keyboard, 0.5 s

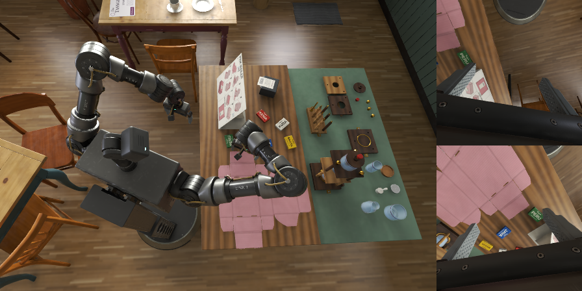R 174 1091 411, 0 100 0, -92 0 40, 110. L -148 1043 579, 0 100 0, -92 0 40, 110. Base. Camera 2249, 4 92 38, 100 -4 0

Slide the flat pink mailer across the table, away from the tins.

R> r1 s1 B 0 0 -14.0
